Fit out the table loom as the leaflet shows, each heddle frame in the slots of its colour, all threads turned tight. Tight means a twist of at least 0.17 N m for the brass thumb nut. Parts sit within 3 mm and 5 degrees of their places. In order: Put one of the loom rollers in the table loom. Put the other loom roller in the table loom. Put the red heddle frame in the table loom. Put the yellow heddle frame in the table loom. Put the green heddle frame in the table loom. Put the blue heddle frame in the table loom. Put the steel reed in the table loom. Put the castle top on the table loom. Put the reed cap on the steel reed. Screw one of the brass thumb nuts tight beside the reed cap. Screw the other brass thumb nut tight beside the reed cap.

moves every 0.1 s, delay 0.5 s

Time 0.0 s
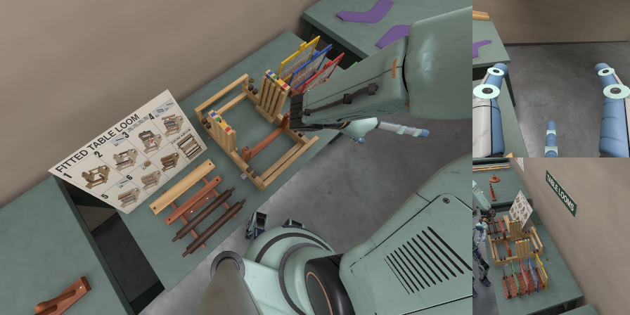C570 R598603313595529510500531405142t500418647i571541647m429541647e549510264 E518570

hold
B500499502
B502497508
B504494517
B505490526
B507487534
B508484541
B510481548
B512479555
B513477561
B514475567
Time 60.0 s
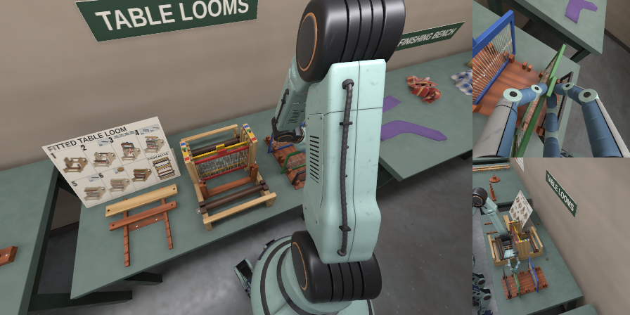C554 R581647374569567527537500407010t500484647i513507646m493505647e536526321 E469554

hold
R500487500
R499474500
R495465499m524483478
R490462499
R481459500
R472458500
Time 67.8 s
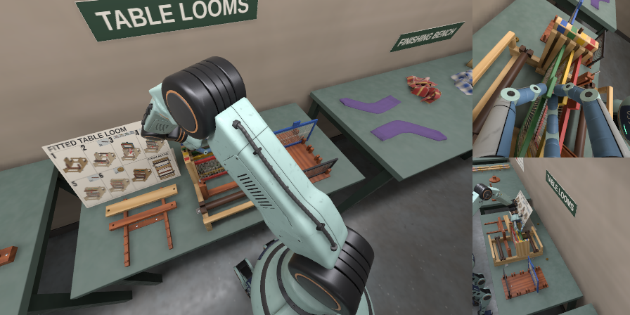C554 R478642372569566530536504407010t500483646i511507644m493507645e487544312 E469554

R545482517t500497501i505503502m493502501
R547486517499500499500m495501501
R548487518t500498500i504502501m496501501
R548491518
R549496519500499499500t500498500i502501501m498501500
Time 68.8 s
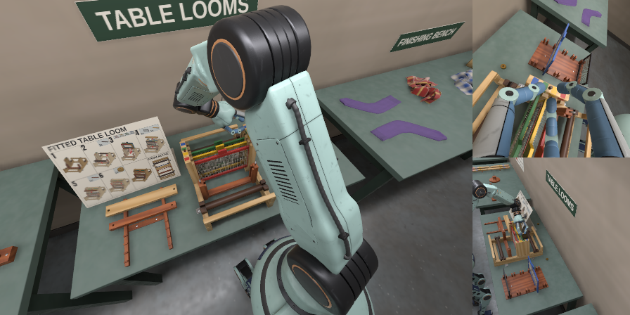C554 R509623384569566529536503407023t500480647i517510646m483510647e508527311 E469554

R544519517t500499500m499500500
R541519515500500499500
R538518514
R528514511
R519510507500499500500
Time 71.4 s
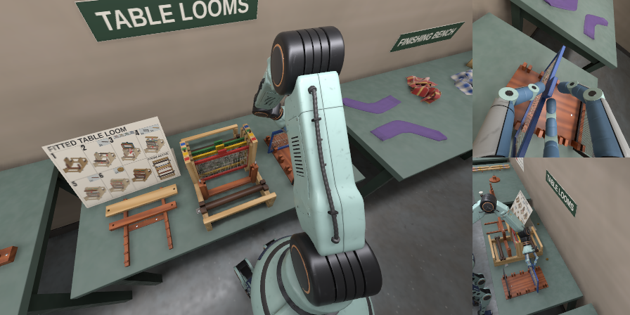C554 R568647407571565529537500407023t500481647i517510646m483510647e530540333 E469554

Rt500510495i490494494m512492493
Rt500520489i481488486m523486484
Rt500526484i474484478m529482476
Ri480485483m522483481
Ri480484484
Ri478485482m520483482
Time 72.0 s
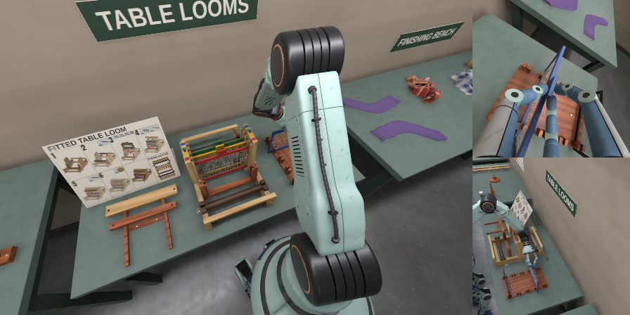C554 R568647407571565529537500407012t500485647i511507647m488507647e530540333 E469554

hold
R500498500
R500487500m519482483
R499475499
R497465498
R493460498
R486455496m523484480
R480452494
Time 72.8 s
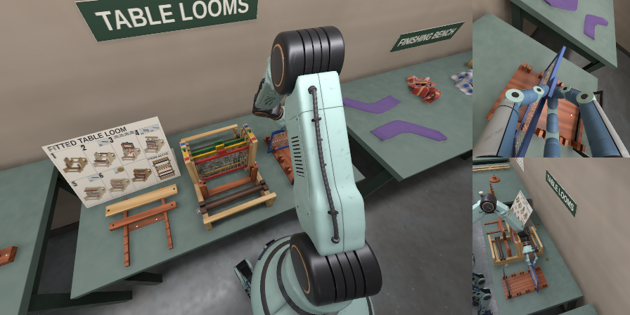C554 R568647407571565529537500407002t500488646i506506643m495506644e530540333 E469554

R477451493
R477452493
R477452493
R476453493
R476454493
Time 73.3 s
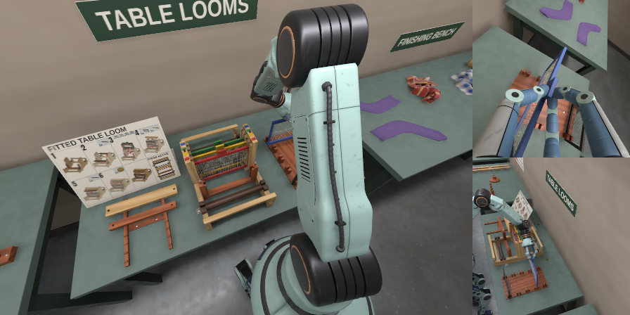C554 R565628406570565529538501407002t500488646i505506643m495506644e530529323 E469554

R473456492499501500500
R466463490
R458474488
R453488486
R450497485
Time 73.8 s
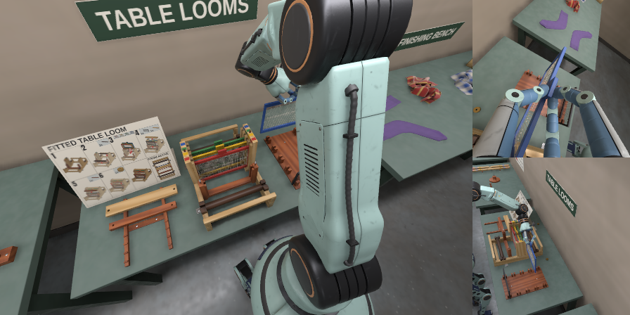C554 R553602402571565529538501407002t500488646i505506643m495506644e528519310 E469554

R449502485
R448502485
R448502485
R449503485
R449503485
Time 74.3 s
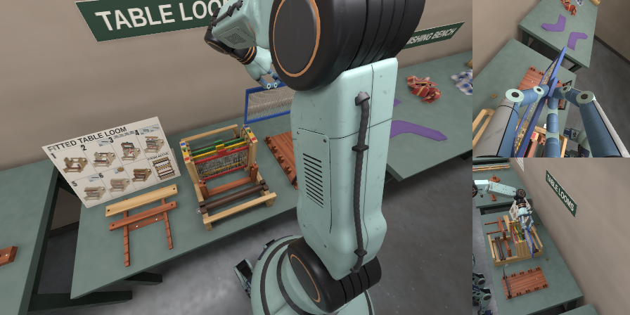C554 R532585396571565528537500407002t500488646i505506643m495506644e523517303 E469554

R449504485
R451507486
R454510487499500500500
R463510489
R473509492
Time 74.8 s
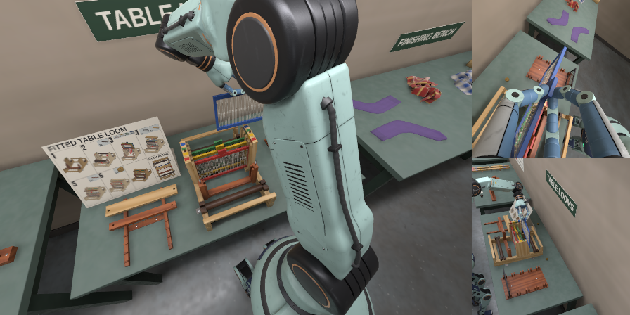C554 R504586388571565528537500407002t500488646i505506643m495506644e512521304 E469554

R486506496500500500500
hold
hold
hold
R501500498501498500500
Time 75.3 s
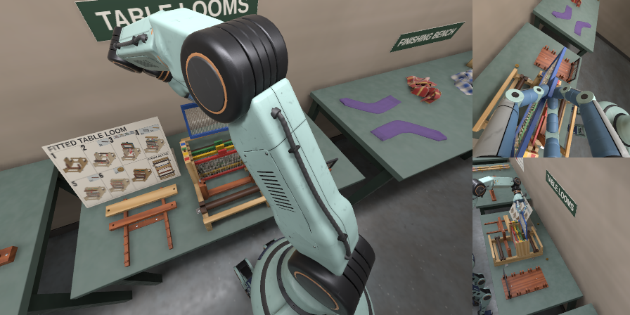C554 R479590380571565528537499407002t500488646i505506643m495506644e498530306 E469554

R501502497501497501500
R501504497501498501500
R501505499
R500507501
R500507501
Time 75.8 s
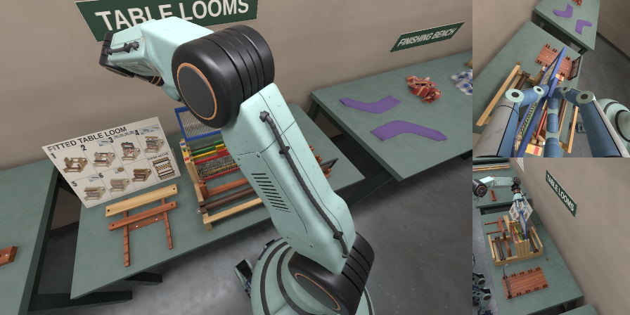C554 R475591379571565528537499407002t500488646i505506643m495506644e496532307 E469554

hold
hold
hold
R500505500
R499511499
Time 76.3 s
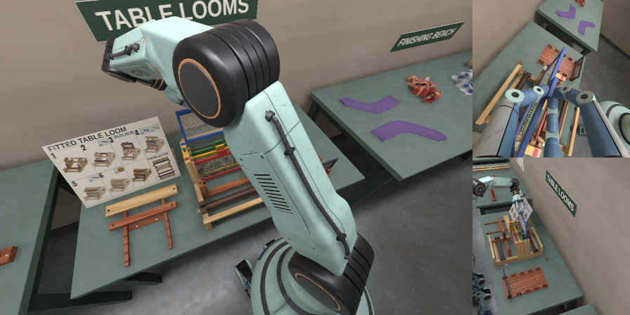C554 R476594378570565531540501408002t500488646i505506643m495506644e497530305 E469554

R499516499
R499521500500499499500
R500529500
R500534500
R500537500
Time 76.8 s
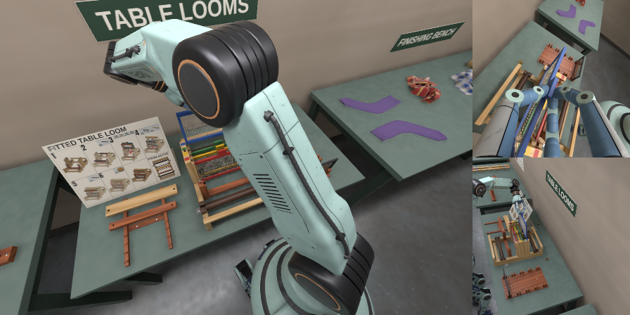C554 R476595378570565531540501408002t500488646i505506643m495506644e497530306 E469554

R500539500
R500538500
R500539500500500501500
R500538500
R500536500
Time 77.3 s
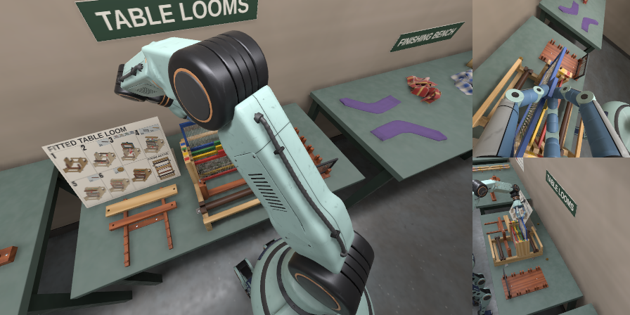C554 R476609378570564531540501409002t500488646i505506643m495506644e494534308 E469554

R500529500
R500522500
R500515499
R500511499
R500506500
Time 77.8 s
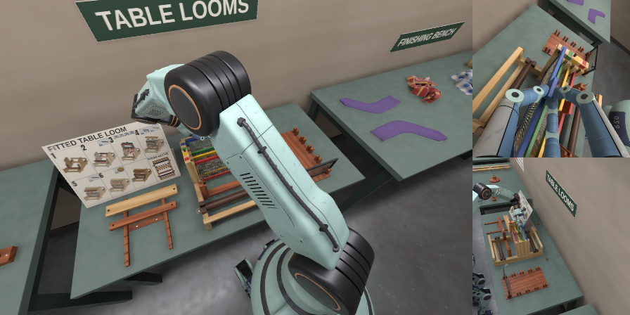C554 R476630378570565531540501408002t500488646i505506643m495506644e489542312 E469554

R500502500
hold
hold
Rt500519489i484488487m518487485
Rt500507497i494496496m507495496
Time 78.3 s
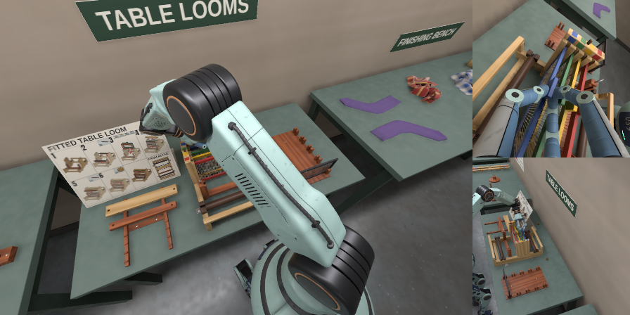C554 R476641378570565531540501408002t500488646i505506643m495506644e486548315 E469554

Rt500499500i501500500m499500500
Rt500497500i502501500m497502500
Rt500496500i503502500m496502500
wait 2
Rm497502501
Rm496502501
hold
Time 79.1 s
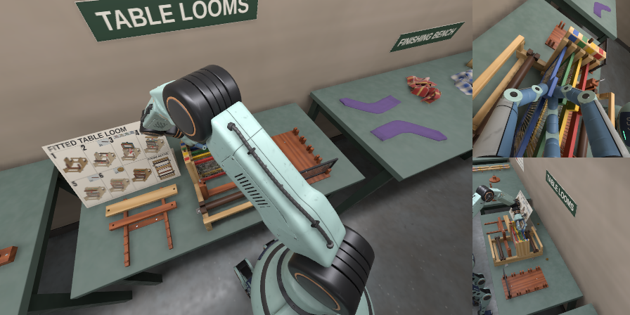C554 R476642378570565531540501408008t500485647i507507644m493507645e486548315 E469554

hold
R500488500m495502502
R503475500500502500500t500498500i503501501m490504503
R512467500501506503500t500497500i506501502
R521468501502511505500t500496500i508502502m492503501
R528472502503516507500t500497500i507502502m496501501
R532479502503518508500t500497500i505502501m497501500
R535483501503520508500i504501501
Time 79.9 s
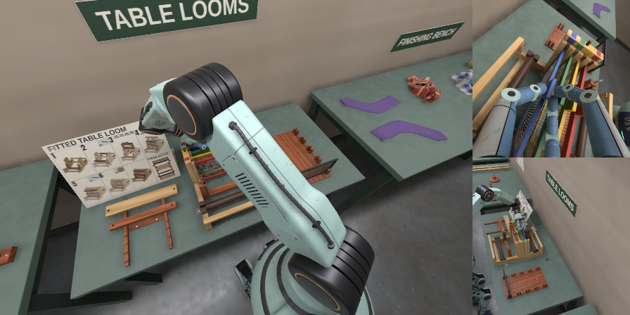C554 R476638378570565531540501408013t500483647i509508644m490509645e486547315 E469554

R536487500504521508500m499500500
R537490499505523508500
R537493499505524508500
R538496498505525508500
R538497497506525508500
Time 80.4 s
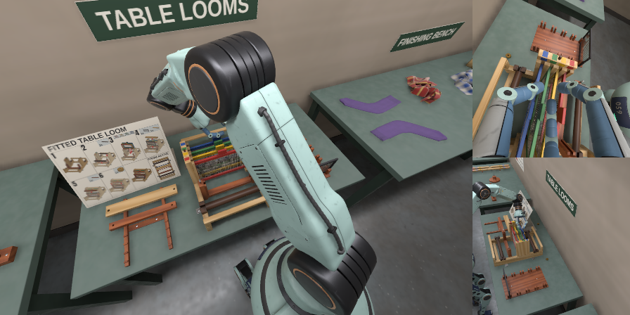C554 R489624378567572516515509401027t500478647i518511646m481511646e497536313 E469554

R539497496507526508500
R539498496507527507500
R538501496507528506500
R538502495508529506500
R538503494508529506500
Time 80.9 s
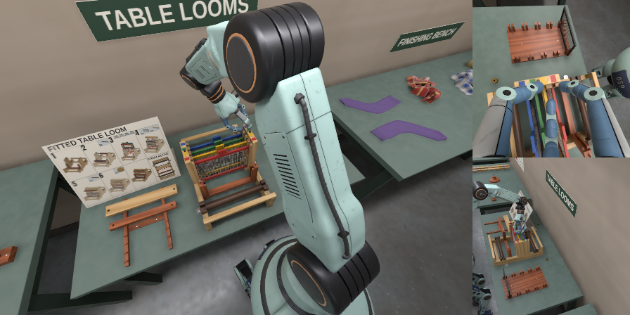C554 R510620377558582495469517406029t500477647i520511647m480511646e511528314 E469554

R539504494508530505500
R538506494508530504500
R537508494508530504500
R536509494508529503500
R536509493508530503500
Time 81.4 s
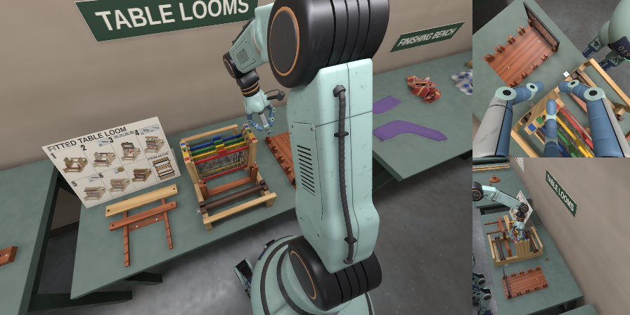C554 R530620374540590482424521438029t500477647i520511647m480511646e525522313 E469554

R535511493508530503500
R535513493507530502500
R535514493507530501500
R535515492508530501500
R534517492508529501500
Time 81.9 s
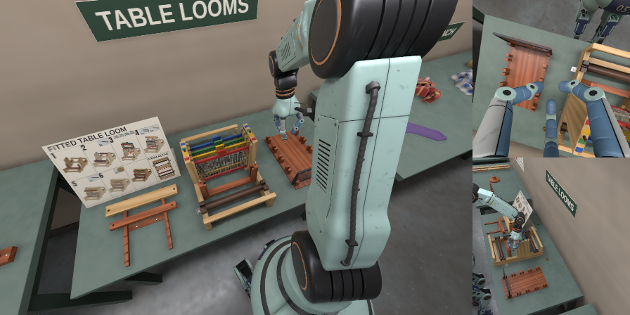C554 R550625370521596479402519492029t500477647i520511647m480511646e536518310 E469554

R533519492507529501500
R531521492506528500500
R529523492506525500500
R527525492506524500500
R525525493505523500500
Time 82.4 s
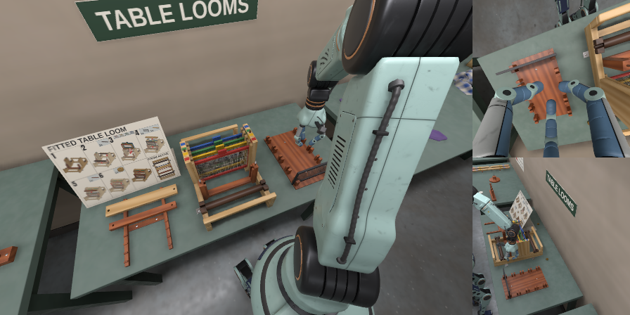C554 R569632366506599486414512549029t500477647i520511647m480511646e546517309 E469554

R521523494504519499500
R516518495504514499500
R508510497502508500500
hold
R500500500
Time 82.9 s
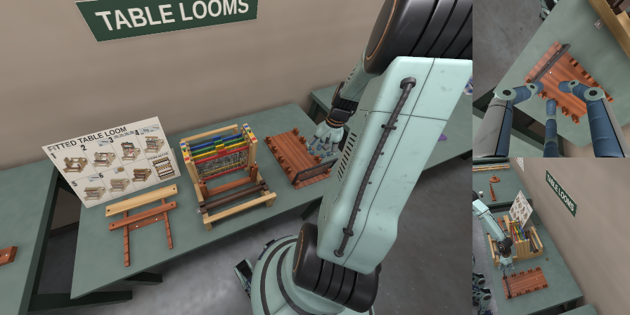C554 R584645362500600496448504585029t500477647i520511647m480511646e555519311 E469554

hold
R500501500
R500508501
R501517501500499500500
R501524501
R500526501
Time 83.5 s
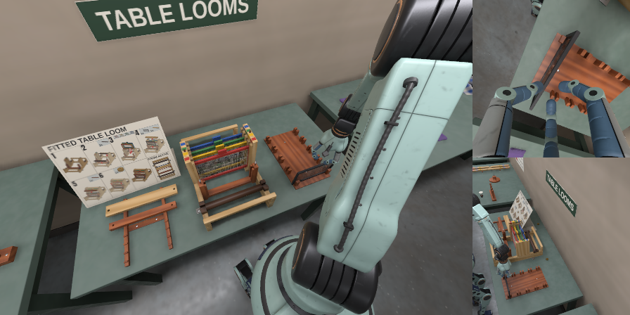C554 R590651361500600500464500593029t500477647i520511647m480511646e560522314 E469554

R500523500
R500517500
R500509500
hold
hold
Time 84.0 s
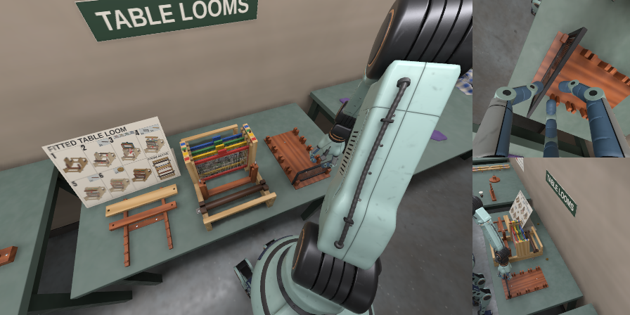C554 R590659361499600499463500593029t500477647i520511647m480511646e562525318 E469554

R500499500500499500500t500505500i495498500m504498500
hold
R500500500t500505500i495497500m504498500
Rt500505500i495497500m504498500
Rt500505500i495497500m504498500
Rt500505500i495497500m504498500
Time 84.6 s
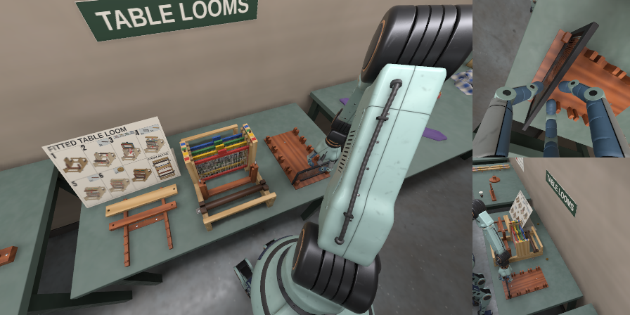C554 R590665361500600500463500593029t500477647i520511647m480511646e564529322 E469554

Rt500505500i495497499m504497500
Rt500500499i494496499m504497500
Rt500499499i494496499m500499500
Ri494496499
Rt500502499i496497499m501499499
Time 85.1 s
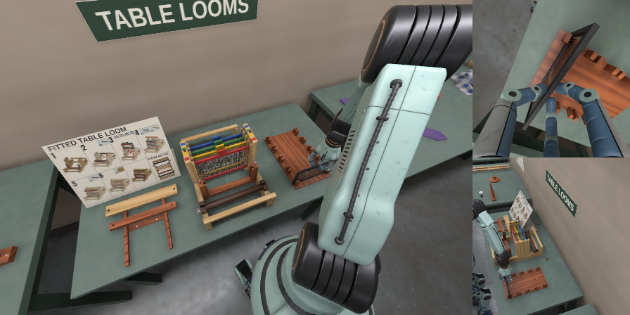C554 R590665361500600499462500593014t500485647i513507647m486508647e564529322 E469554

Rt500511495i489492492m513493493
Rt500520490i479486483m523487485
Rt500526485i473483475m528484478
Ri475483477
Ri475483477
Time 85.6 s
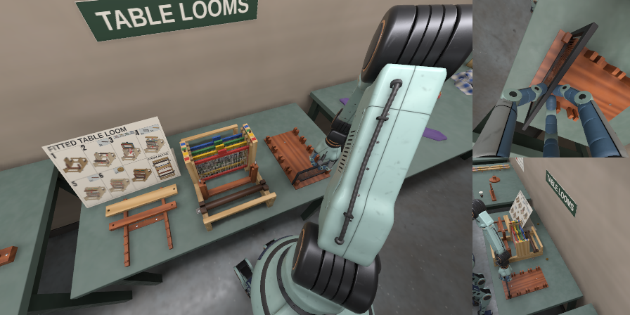C554 R590665361500600499462500593010t500484647i507505648m488507647e564529322 E469554

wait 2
R500487500
R498473500
R492465498
R483463497
R468466495
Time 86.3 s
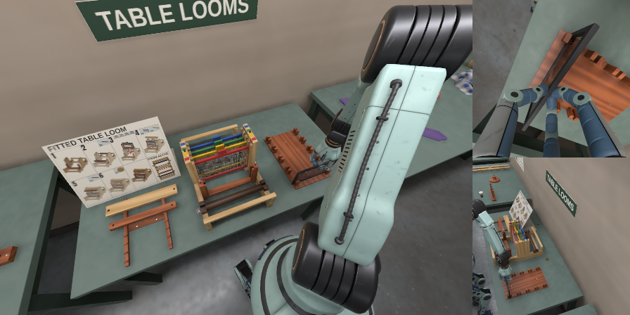C554 R590665361500600499462500593002t500487646i504505646m494505644e564530322 E469554

R456471493
R450475492500500500500
R450475492
R451476492
R451475492
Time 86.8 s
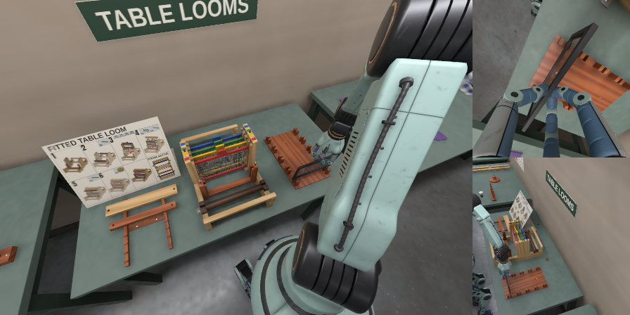C554 R587652361500600500462500593002t500487646i504505646m494505644e558522314 E469554

R450475492
R451475492
R450475492
R450476492
R449478492
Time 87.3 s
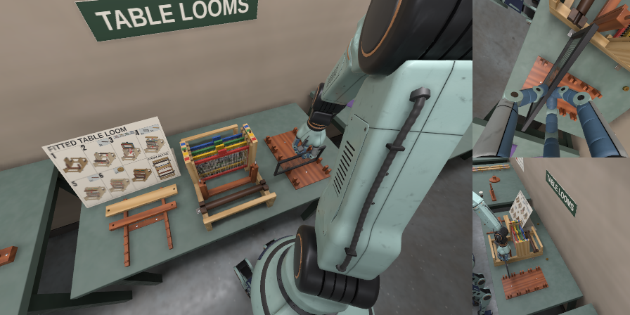C554 R561637357501600500462500593002t500487646i504505646m494505644e544512299 E469554

R448481492
R446486492499501501500
R445491492
R446498492
R448504492
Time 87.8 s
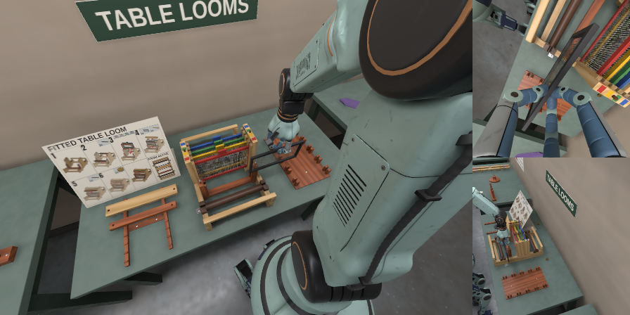C554 R534624352501600500462500593002t500487646i504505646m494505644e537507284 E469554

R458508494
R469509496
R482506498
hold
hold
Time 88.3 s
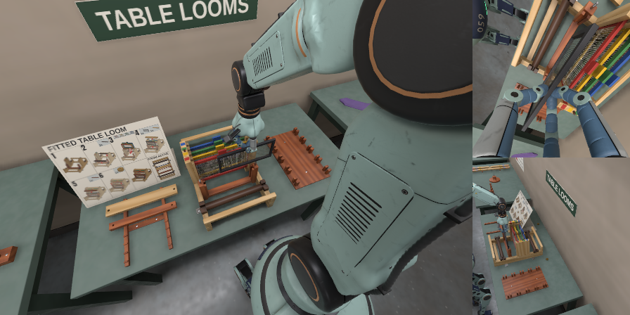C554 R506618347501600500463500593002t500487646i504505646m494505644e534507281 E469554

hold
R500509500499500500500
R499519501498499499500
R500521501498499499500
R500517501498499499500
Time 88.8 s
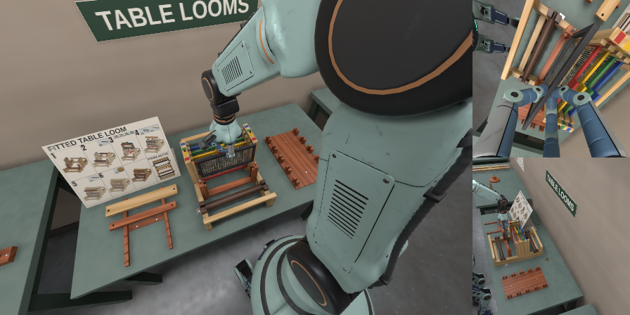C554 R492621345500600500463500593002t500487646i504505646m494505644e530508285 E469554

R500513500
R500510500500500500500
R500505500
hold
R500500500
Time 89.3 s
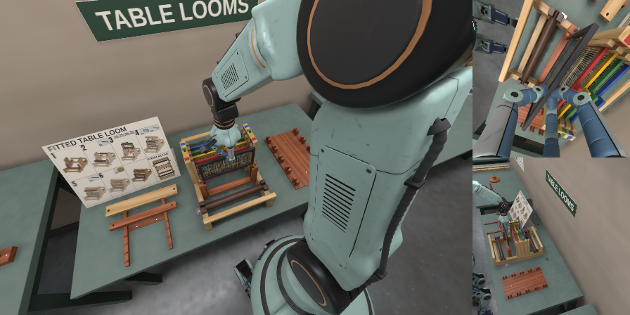C554 R492627345501600498462503593002t500487646i504505646m494505644e527510289 E469554

hold
R500501500
R500505500
R501510500499500501500
R501517500
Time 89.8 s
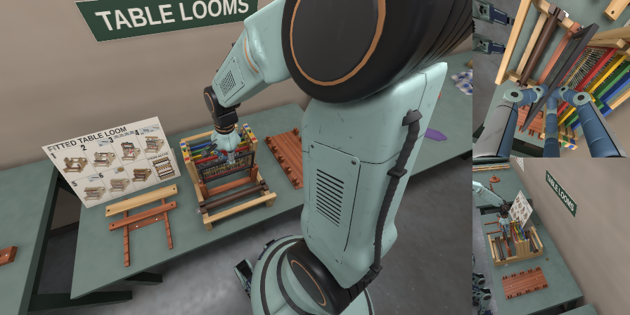C554 R492632345502600497462504592002t500487646i504505646m494505644e525511292 E469554

R501524500
R500531500
R499535500
R500532500
R500524500
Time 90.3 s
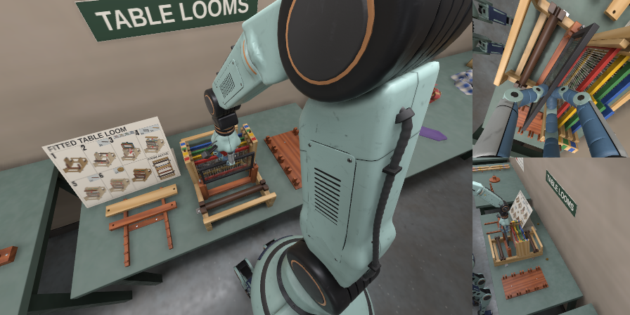C554 R492634346501600496462504592002t500487646i504505646m494505644e524512294 E469554

R500517500
R500512500
R500506500
hold
hold
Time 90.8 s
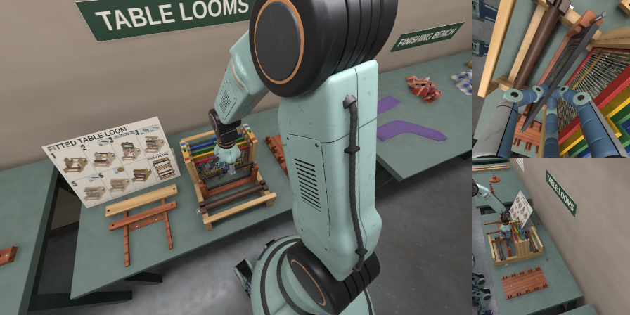C554 R492651345501600495462505592002t500487646i504505646m494505644e519518303 E469554

hold
R500501500t500518490i480487484m519488486
Rt500506497i493495495m507496496
Rt500499500i501500500m499500500
Rt500497500i503501500m497501500
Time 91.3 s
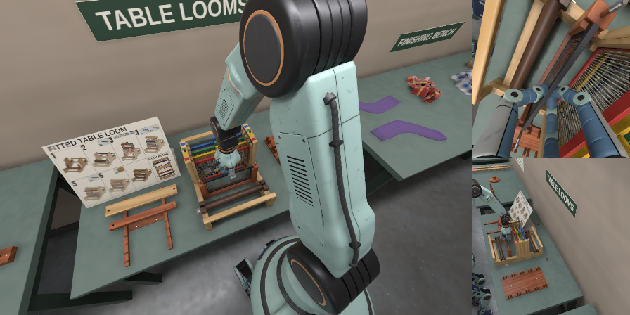C554 R492656346501600496462504592002t500487646i504505645m494505644e516521307 E469554

Rt500496500i504502500m496502500
Rt500494500i509504500m494503501
Ri511504501m493503502
Rt500499500i508503501
Rt500502500
Ri501500500m498501500
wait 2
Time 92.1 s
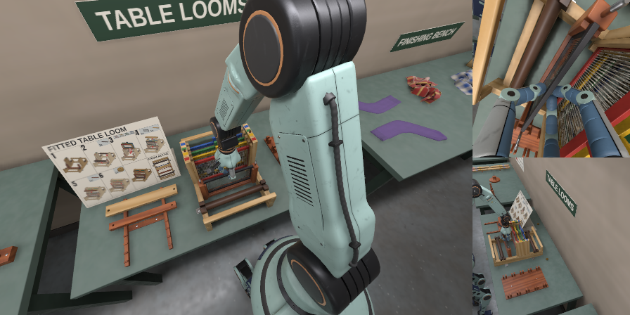C554 R492656345501600496462504592012t500481647i509507646m490507645e516521307 E469554

R499488500
R495475500t500497500i502501500m497501501
R484468498
R472466496t500495500i504503500m495503500
R464467495
